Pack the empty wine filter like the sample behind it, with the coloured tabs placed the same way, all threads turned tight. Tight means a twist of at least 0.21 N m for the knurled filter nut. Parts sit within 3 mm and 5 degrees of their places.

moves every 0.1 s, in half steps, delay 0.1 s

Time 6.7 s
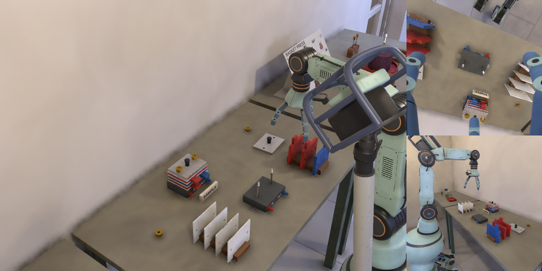C535 R580726584501600500426500433142t500418647i571541647m429541647e636673518

hold
R500494500
R500482500e500484500
R500468500e500466500
R499456502e500456500
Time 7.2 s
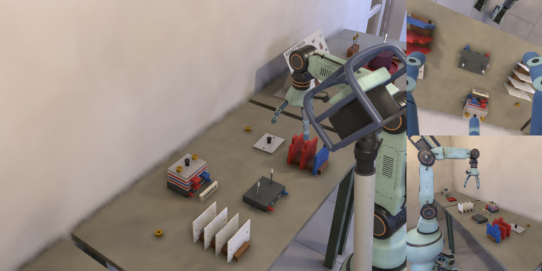C535 R580723584501600500426500433142t500418647i571541647m429541647e636672518

R499444502e499456502
R499446502e500456500
R500454500502500501500e501454498
R500458500e501454498
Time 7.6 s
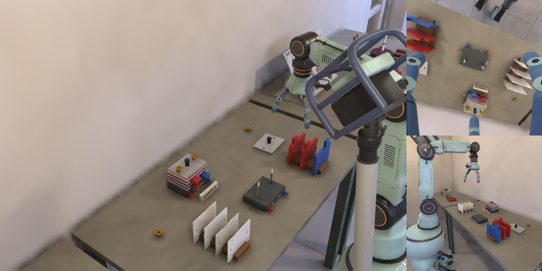C535 R580712584500600500426500433142t500418647i571541647m429541647e635662518

R500462500e500454500
R499464502e500454500
R500468500e500452500
R500484500498500499500e500460500
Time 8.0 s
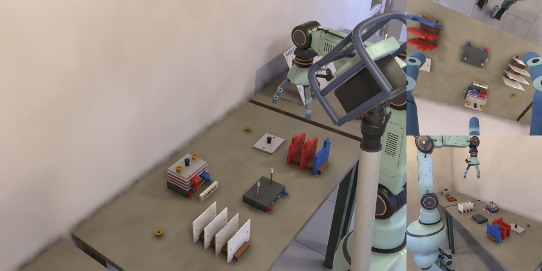C535 R580703585500600501426500433142t500418647i571541647m429541647e636652518

hold
R501504498
hold
hold
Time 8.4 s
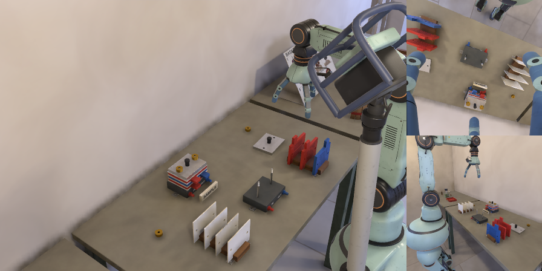C535 R580703585501600499426500433142t500418647i571541647m429541647e636647518

hold
B498500501
B490497506
B476494515
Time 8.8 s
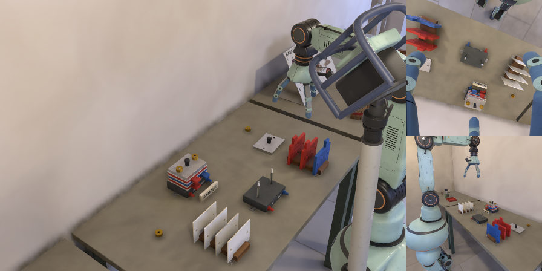C535 R580702584501600500426500432142t500418647i571541647m429541647e636647517

B461490524
B450487530
B446486533
B447486533
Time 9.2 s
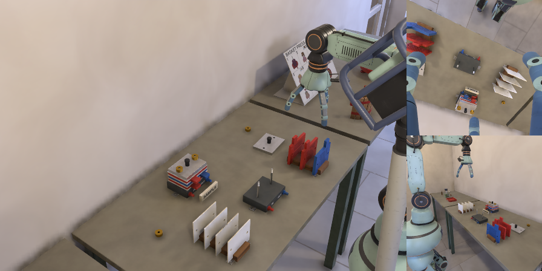C535 R593702567501600500433500426142t500418647i571541647m429541647e655647506

B453488529
B464491522
B478494514
hold
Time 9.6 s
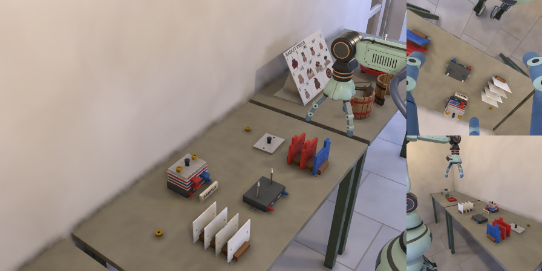C535 R605702555500600500438500422142t500418647i571541647m429541647e668647499

hold
hold
hold
hold
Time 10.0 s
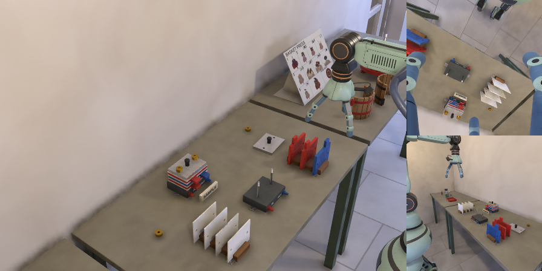C535 R603702555501600500438500422142t500418647i571541647m429541647e670647498

hold
hold
hold
hold
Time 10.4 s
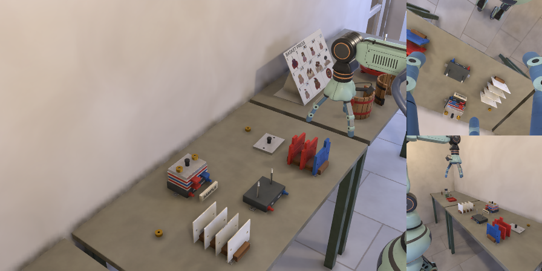C535 R604702555500600500438500422142t500418647i571541647m429541647e670647498

hold
R494498497500512503500t500508500i493496500m507496500
R486498494501526507500t500512500i490494500m510494500
R473506490498544510500t500511500i490495500m510495500
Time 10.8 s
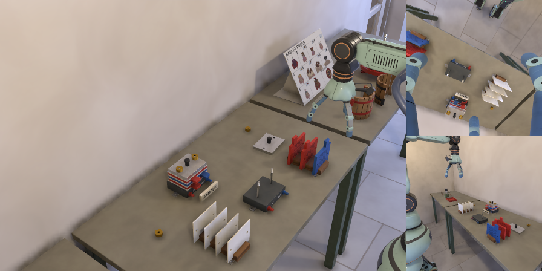C535 R603702555499600500433499426137t500423647i566538647m434538647e670647498

R461518482496558510500t500508499i491495499m509495499
R449534479491568508500t500506500i491495500m509495500
R442546478486574505500t500505500i491494500m509494500
R440554478483576502500t500506500i490494500m510494500
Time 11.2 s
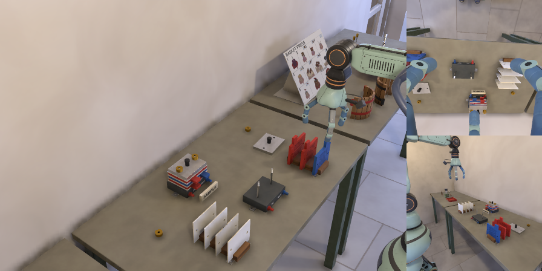C535 R594707551493600498407492463111t500435647i554531647m446531647e669647499

R440558478482576501500t500507500i490494500m510494500
R440562478482576498500t500508500i490494500m510494500
R438564476482576495500t500508500i490494500m510494500
R438566476480576494500t500508500i490494500m510494500
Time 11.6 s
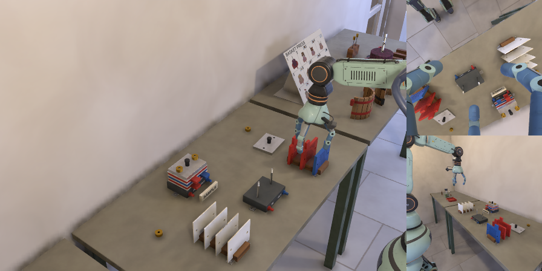C535 R580720545491599490402493520087t500443647i542524647m458524647e661648505

R438566476482576493500t500508500i489494500m511494500
R440568478483576491500t500508500i489494500m511494500
R441568476482576490500t500512500i494497500m506497500
R441568476482576490500t500512500i495497500m505497500
